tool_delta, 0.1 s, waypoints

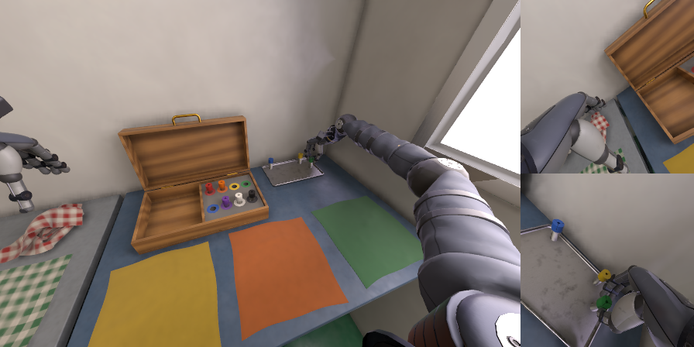R 237 428 673, 0 100 0, -51 0 86, 16, tips 15 30 124, 24 62 125, 6 61 124, -10 40 63, -21 40 57. L -423 224 258, 0 100 0, 34 0 -94, 96, tips 15 12 123, 21 -106 124, 4 -106 125, -13 -107 122, -28 -104 102. Base. Head -20 37. Camera 479, 0 61 80, 100 0 0

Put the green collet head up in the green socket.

R500500499500500500486t501508498i499494498m500497499r500500497l500501499 L500500500t500500500i500500500m500500500l500500500 B500500500 E500501
